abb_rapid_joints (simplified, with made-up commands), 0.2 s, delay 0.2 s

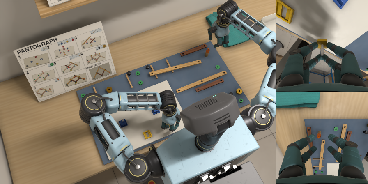R joints 103 56 -105 75 -82 88 17, 544 -383 979, 0 0 -100, -100 -1 0, 31, tips 19 -24 131, 19 24 131, -19 23 131, -19 -23 131. L joints 95 20 -107 125 -87 65 48, 255 -15 894, -16 -13 -98, 58 -81 1, 19, tips 19 18 130, 19 -17 131, -19 -5 130, -19 6 130. Torso joints 689. Base. Camera -139 309 2242, 41 -16 -90, -39 -92 -1
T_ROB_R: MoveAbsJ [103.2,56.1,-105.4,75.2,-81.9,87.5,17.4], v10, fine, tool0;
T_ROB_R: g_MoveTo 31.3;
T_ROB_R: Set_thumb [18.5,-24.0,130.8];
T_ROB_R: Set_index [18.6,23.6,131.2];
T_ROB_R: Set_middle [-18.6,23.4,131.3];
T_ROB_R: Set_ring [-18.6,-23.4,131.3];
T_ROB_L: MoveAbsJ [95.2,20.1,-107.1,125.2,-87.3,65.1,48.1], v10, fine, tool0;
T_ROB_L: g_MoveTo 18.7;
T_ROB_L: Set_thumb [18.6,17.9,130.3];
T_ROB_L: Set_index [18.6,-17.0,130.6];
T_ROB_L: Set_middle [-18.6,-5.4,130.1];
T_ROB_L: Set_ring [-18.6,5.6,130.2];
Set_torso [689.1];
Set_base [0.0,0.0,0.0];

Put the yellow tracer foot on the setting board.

T_ROB_R: MoveAbsJ [103.0,56.1,-105.5,75.2,-82.0,87.3,17.5], v10, fine, tool0;
T_ROB_R: g_MoveTo 31.2;
T_ROB_R: Set_thumb [18.5,-23.9,130.9];
T_ROB_R: Set_index [18.6,23.4,131.2];
T_ROB_R: Set_middle [-18.6,23.3,131.4];
T_ROB_R: Set_ring [-18.6,-23.3,131.4];
T_ROB_L: MoveAbsJ [97.6,32.1,-109.8,132.2,-84.7,69.3,21.3], v300, fine, tool0;
T_ROB_L: g_MoveTo 4.3;
T_ROB_L: Set_thumb [18.6,8.2,126.9];
T_ROB_L: Set_index [18.6,-1.7,124.8];
T_ROB_L: Set_middle [-18.6,8.0,122.6];
T_ROB_L: Set_ring [-18.6,-8.2,123.4];
Set_torso [691.3];
Set_base [0.1,0.0,0.0];
